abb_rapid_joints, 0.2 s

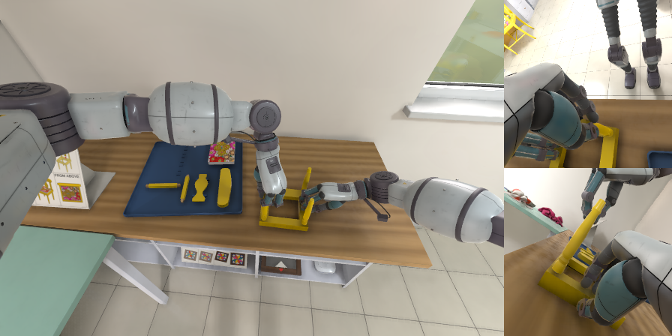R joints 80 53 -91 85 -20 51 69, 632 -153 35, 0 57 -82, -1 82 57, 18, tips 21 38 153, 30 77 154, 6 77 154. L joints 104 32 -97 102 108 -75 -81, 575 9 156, 16 9 -98, 82 55 18, 2, tips 25 -48 153, 34 -69 154, 8 -71 155. Torso joints 497. Base. Head 6 46. Camera 184 9 685, 69 7 -72, 10 -99 0
T_ROB_R: MoveAbsJ [79.8,53.5,-91.1,85.1,-19.9,50.6,69.4], vmax, fine, tool0;
T_ROB_R: g_MoveTo 18.2;
T_ROB_R: Set_thumb [21.4,38.5,153.0];
T_ROB_R: Set_index [30.0,77.2,154.3];
T_ROB_R: Set_middle [6.1,77.0,154.2];
T_ROB_L: MoveAbsJ [103.9,31.9,-96.9,102.2,108.4,-74.9,-80.8], vmax, fine, tool0;
T_ROB_L: g_MoveTo 1.5;
T_ROB_L: Set_thumb [24.9,-48.3,153.4];
T_ROB_L: Set_index [34.2,-69.3,153.6];
T_ROB_L: Set_middle [8.1,-71.2,155.3];
Set_torso [496.7];
Set_base [0.0,0.0,0.0];
Set_head [6.0,46.0];

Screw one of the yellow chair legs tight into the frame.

T_ROB_R: MoveAbsJ [79.9,53.3,-91.6,84.7,-20.4,50.5,69.9], vmax, fine, tool0;
T_ROB_R: g_MoveTo 14.4;
T_ROB_R: Set_thumb [21.1,38.6,153.4];
T_ROB_R: Set_index [30.0,77.3,154.3];
T_ROB_R: Set_middle [6.1,69.3,152.1];
T_ROB_L: MoveAbsJ [104.8,26.4,-97.9,98.8,109.0,-87.7,-105.6], vmax, fine, tool0;
T_ROB_L: g_MoveTo 0.0;
T_ROB_L: Set_thumb [22.9,-63.8,148.0];
T_ROB_L: Set_index [32.6,-63.2,151.4];
T_ROB_L: Set_middle [8.4,-61.9,150.4];
